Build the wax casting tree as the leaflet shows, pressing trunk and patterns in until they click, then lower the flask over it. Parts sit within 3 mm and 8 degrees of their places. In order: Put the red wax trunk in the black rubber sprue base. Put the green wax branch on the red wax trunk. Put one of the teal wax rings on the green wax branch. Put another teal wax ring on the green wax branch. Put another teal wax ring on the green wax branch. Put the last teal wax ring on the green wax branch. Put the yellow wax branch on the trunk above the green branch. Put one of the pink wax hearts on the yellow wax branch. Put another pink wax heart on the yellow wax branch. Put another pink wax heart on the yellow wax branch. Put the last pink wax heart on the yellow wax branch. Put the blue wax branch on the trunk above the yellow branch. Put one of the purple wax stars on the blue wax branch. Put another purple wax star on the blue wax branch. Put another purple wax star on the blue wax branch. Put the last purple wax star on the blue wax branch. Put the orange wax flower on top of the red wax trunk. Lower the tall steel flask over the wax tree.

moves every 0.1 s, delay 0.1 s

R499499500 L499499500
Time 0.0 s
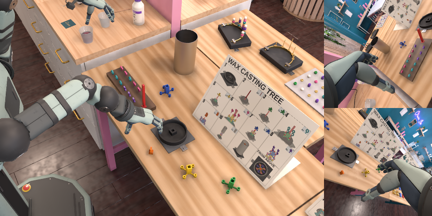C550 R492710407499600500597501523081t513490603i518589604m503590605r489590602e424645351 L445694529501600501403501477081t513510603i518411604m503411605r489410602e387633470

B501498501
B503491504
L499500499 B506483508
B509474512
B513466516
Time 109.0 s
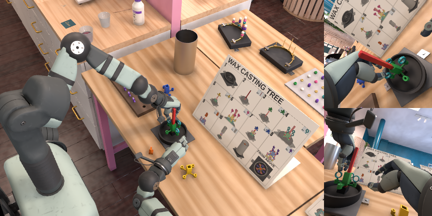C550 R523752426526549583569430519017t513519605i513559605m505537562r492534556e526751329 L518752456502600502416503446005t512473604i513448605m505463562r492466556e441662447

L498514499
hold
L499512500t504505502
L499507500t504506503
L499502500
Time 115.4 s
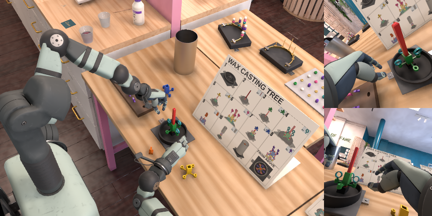C550 R523752426526549583569430519017t513519605i513559605m505537562r492534556e526751329 L505752467518597484426502432005t512473605i513448606m505463562r492466556e422667457

L466500537e457521511
L466500538499500499500e460521508
L466500538498500498500
L466499538498500498500
L466500538498500499500
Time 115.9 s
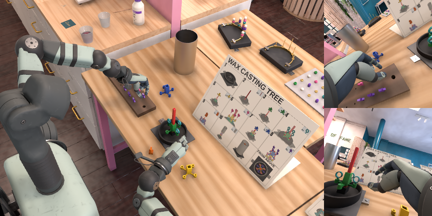C550 R523752426526549583569430519017t513519605i513559605m505537562r492534556e526751329 L489752486521596481426503433005t512473605i513448606m505463562r492466556e398677462

L466500538498500499500
L466499538498500498500
L466499537
L465500537499501499500
L465500538498501498500
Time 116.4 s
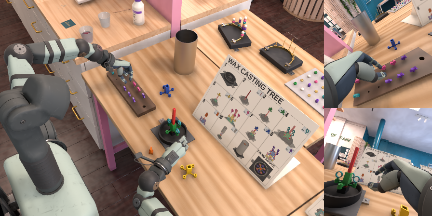C550 R523752426526549583569430519017t513519605i513559605m505537562r492534556e526751329 L471752507524594477426502433005t512473605i513448606m505463562r492466556e386685462

L466499538498500498500
L467500536499500499500
L471500531499500499500
L480505520
L490508509
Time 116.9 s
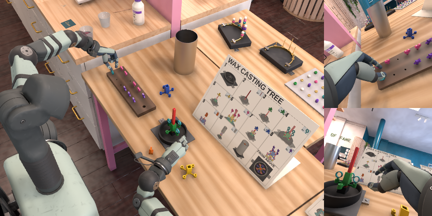C550 R523752426526549583569430519017t513519605i513559605m505537562r492534556e526751329 L452753529526593474425502434005t512473605i513448606m505463562r492466556e388689464

L496506502
hold
L500499498
hold
hold
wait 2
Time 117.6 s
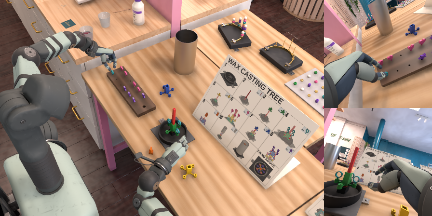C550 R523752426526549583569430519017t513519605i513559605m505537562r492534556e526751329 L451756530526593474425502434005t512473605i513448606m505463562r492466556e390691465

hold
L499498497
hold
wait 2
R503499499500498501500e505498493
R507499500499495503500e512492484 L500498498
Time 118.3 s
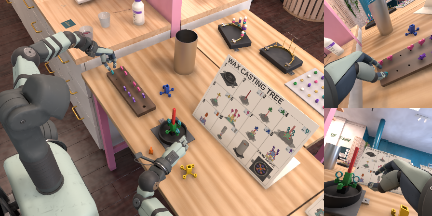C550 R523752426526549583569430520017t513519605i513559605m505537562r492534556e526751329 L451755530526593474425502434005t512473605i513448606m505463562r492466556e390691465

R514499501499490505500e523479473
R519499501498486507500e528468466
R522501501497485508500
R523501501497484509500
R523501501497483510500
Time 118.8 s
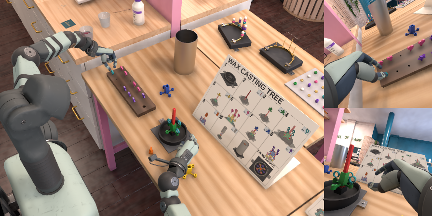C550 R531753428503553585570439537017t513519605i513559605m505537562r492534556e536739315 L451755530526593474425502434005t512473605i513448606m505463562r492466556e390691465

R523501501497483510500
R523502502496484510500
R523501502496484509500
R523501502497484509500
R523501502497484509500 L499500498
